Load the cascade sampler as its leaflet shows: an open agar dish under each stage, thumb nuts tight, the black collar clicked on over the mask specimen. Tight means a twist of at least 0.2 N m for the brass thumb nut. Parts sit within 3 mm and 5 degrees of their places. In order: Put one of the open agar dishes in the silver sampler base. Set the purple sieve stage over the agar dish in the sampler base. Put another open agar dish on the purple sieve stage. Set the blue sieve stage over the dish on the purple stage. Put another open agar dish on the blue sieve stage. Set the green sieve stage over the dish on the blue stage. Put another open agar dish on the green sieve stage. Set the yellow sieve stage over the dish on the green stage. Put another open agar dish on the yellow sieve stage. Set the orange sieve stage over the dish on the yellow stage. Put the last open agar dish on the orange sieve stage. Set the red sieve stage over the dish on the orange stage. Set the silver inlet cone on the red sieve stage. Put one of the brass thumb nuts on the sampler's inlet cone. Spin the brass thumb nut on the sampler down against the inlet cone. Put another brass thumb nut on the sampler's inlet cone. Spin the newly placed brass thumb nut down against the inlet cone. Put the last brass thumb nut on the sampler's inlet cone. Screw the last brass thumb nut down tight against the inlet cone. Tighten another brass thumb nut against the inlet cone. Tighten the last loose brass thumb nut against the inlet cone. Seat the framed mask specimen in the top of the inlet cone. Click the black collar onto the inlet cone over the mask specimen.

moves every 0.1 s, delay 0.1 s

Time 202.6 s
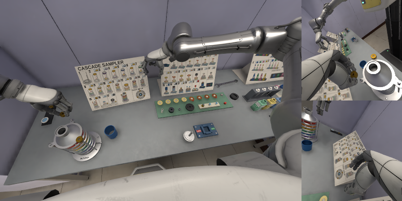C554 R504604367500600500407500537057t513514634i525588636m507588635r489544571e609540326 L406605307501600500402501482018t516467634i526433636m507434635r489454563e345560227

Lt499497499i500502499r500501503
Lt499498499r500501503
Lt499495499i500503499m500501500
Lt500491498i499505499m500503500r500499500
L501504499t500486496i498508498m500505498r500499498
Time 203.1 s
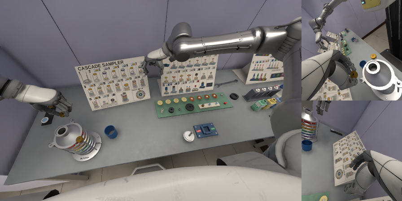C554 R504604367500600500407500537057t513514634i525588636m507588635r489544571e609540326 L406606307501600500402501482018t516468634i526433635m507434635r489456567e345560226

L501513500t500486496m500506498r500499497
L501520501t500489497i499507498m500504498r500499497
L501522500t499491498i499506498m500503499r500499497
L501518499t499493498m500502499r500499497
L501513499500500501500t499494499i499505499
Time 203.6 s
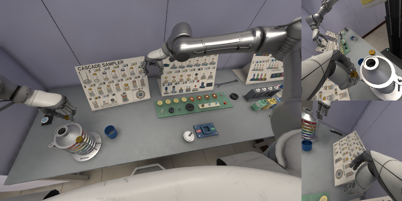C554 R504604367500600500407500537057t513514634i525588636m507588635r489544571e609540326 L406613308501600500402501482017t516467634i526433636m507435635r489454563e345565227

L501508499t499494499i499504499m500501500r500501500
L501507499t499495499r500501502
L501505499t499496499i500503499m499500500r500501503
L501502499t499496499
Lt499497499i500502499m500499500r500501503
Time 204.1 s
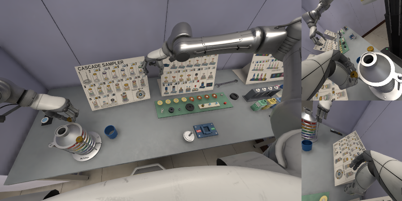C554 R504604367500600500407500537057t513514634i525588636m507588635r489544571e609540326 L406619308500600499402500482018t516468634i526433636m507435635r489455563e346568227

Lt499497499r500501503
Lt499497499i499502500r500501503
Lt500499500i500501500r500500501
Lt500500501i500501500r500499498
Lt500501500i500499500
Lm499499500
